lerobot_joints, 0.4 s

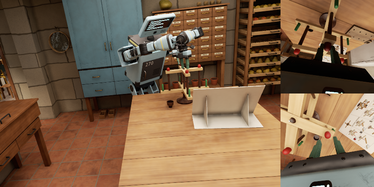R joints 130 7 -94 39 101 -97 120, 660 -121 1133, 9 3 -100, 100 4 9, 40. L joints 138 30 -98 123 -102 68 69, 460 27 1101, 50 -28 -82, 50 87 1, 22. Torso joints 440. Base. Camera 1782 -1245 1567, -79 49 -36, 56 82 -11
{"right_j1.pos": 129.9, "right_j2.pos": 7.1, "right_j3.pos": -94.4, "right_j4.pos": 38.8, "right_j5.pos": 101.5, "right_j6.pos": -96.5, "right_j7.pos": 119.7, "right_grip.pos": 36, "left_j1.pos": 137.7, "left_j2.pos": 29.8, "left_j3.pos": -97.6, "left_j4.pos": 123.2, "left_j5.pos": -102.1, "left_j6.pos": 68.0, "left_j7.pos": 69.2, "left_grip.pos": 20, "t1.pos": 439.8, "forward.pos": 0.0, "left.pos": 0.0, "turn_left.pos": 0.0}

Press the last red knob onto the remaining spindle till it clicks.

{"right_j1.pos": 131.4, "right_j2.pos": 6.9, "right_j3.pos": -97.9, "right_j4.pos": 38.6, "right_j5.pos": 104.8, "right_j6.pos": -95.5, "right_j7.pos": 119.3, "right_grip.pos": 36, "left_j1.pos": 139.2, "left_j2.pos": 30.3, "left_j3.pos": -98.9, "left_j4.pos": 122.9, "left_j5.pos": -101.2, "left_j6.pos": 66.7, "left_j7.pos": 68.4, "left_grip.pos": 0, "t1.pos": 438.1, "forward.pos": -0.1, "left.pos": -0.1, "turn_left.pos": 0.0}
